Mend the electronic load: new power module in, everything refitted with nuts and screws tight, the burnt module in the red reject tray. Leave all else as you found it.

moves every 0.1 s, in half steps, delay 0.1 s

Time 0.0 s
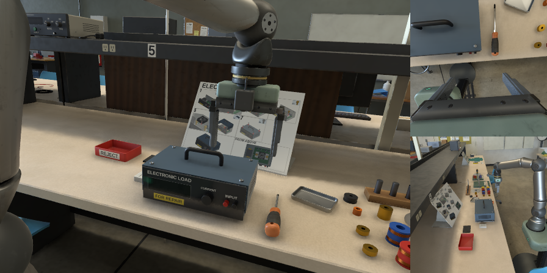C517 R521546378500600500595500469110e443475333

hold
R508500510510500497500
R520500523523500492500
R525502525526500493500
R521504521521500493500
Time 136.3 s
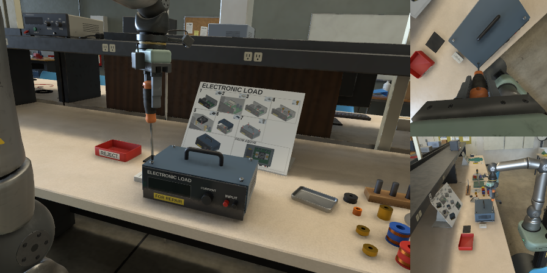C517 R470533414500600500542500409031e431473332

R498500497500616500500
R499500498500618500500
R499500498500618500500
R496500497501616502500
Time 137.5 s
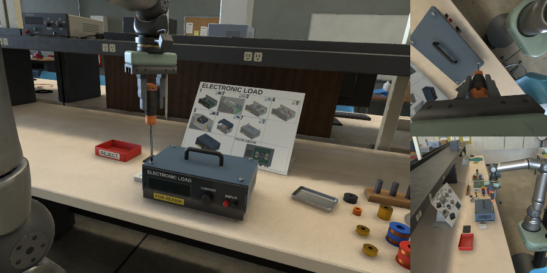C517 R469535413500600501425501434031e429473332

R504504503499382498500
R504504503499382498500
R502504503499382498500
R502504503499382498500
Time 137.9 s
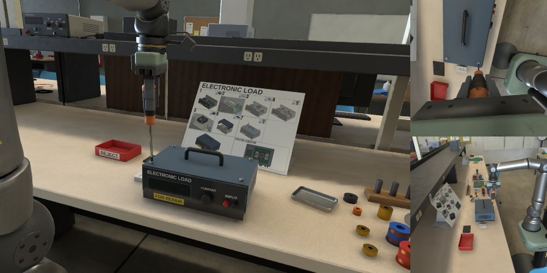C517 R470535414500600501504501400031e430473332

R502504503499382498500
R502504503499382498500
R500504504499382498500
R499504503501382497500
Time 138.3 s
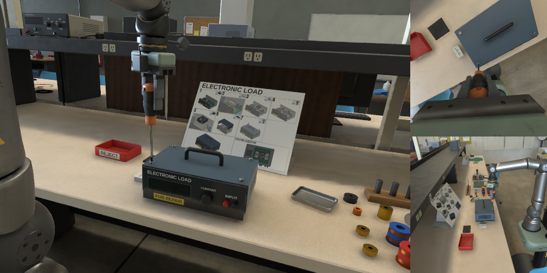C517 R470535414499600500580501440031e431473332

R499504503501380497500
R499504503501380497500
R499504503501382497500
R498504501501382497500
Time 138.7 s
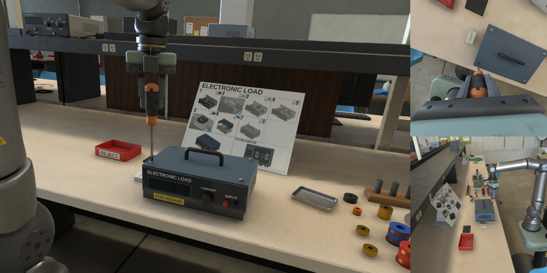C517 R469535415500600500597500525031e432473332

R498504501501382497500
R498504501502382499500
R500504500502382499500
R499504498502382499500
